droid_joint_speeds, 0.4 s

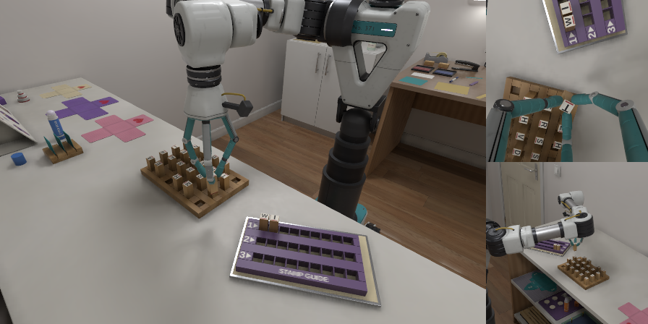R joints 107 37 -98 104 98 -87 86, 607 -129 117, 0 0 -100, 94 -34 0, 17, tips 0 -13 199, 13 7 200, -14 8 199. Torso joints 277. Base. Camera 950 220 477, -66 -51 -56, -61 79 0

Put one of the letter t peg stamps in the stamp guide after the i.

[0.03, -0.39, 0.00, 0.00, 0.04, 0.09, 1.39, 0.99, 0.000, 0.000, 0.000, 0.000, 0.000, 0.000, 0.000, 0.000, 0.000, -0.001, 0.000, 0.000, 0.000]
